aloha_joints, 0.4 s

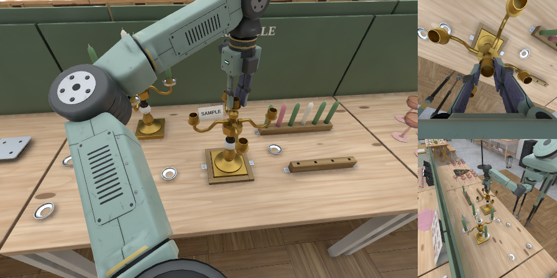R joints -15 110 72 88 70 108 -91, 651 -276 1044, 0 0 -100, 19 -98 0, 27. Torso joints 620. Base. Camera 232 -29 1353, 67 -26 -70, -36 -93 0
[-0.254, 1.916, 1.259, 1.542, 1.220, 1.877, -1.585, 0.22, 0.620, 0.000, 0.000, 0.000]

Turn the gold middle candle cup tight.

[-0.253, 1.906, 1.252, 1.543, 1.231, 1.883, -0.600, 0.00, 0.621, 0.000, 0.000, 0.000]
